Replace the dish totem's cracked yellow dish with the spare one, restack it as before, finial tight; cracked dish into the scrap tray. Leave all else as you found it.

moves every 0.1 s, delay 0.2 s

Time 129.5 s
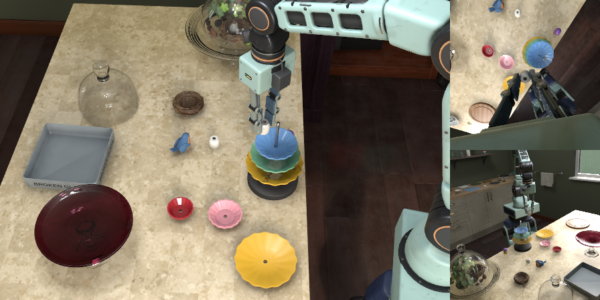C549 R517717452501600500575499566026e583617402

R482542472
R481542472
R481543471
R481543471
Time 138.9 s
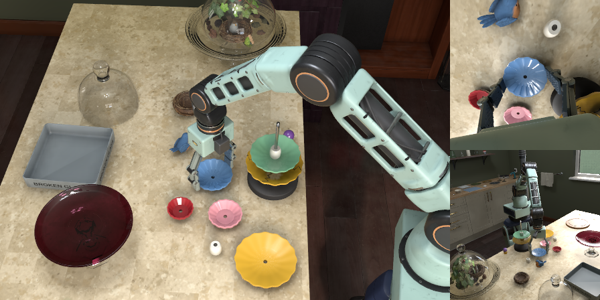C549 R490777469500600500575500566096e541651426

hold
hold
R500500500500500500517
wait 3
R500497500
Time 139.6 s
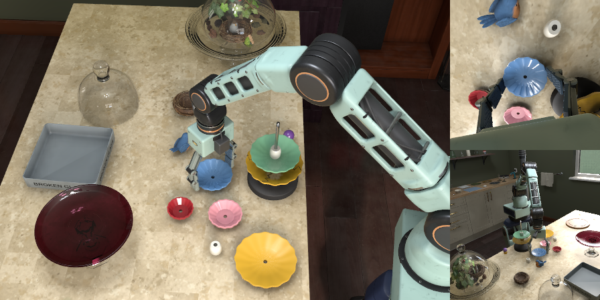C549 R490777469500600500575500566112e541651426

R500489500
R501478500
R502464499
R505455500500500500460
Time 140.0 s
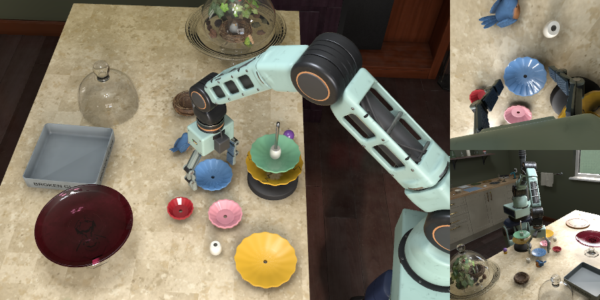C549 R490773469500600500575500566113e542648425

R510452500500500500460
R514452500500500500460
R519453500499500499460
R525455500499500499460
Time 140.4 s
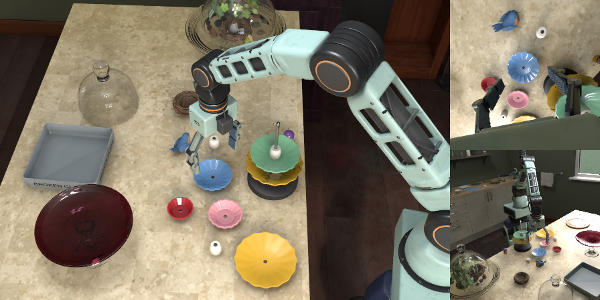C549 R493755469499600501575500566098e552637420

R530459500500500499467
R534463500
R537465500
R538468500
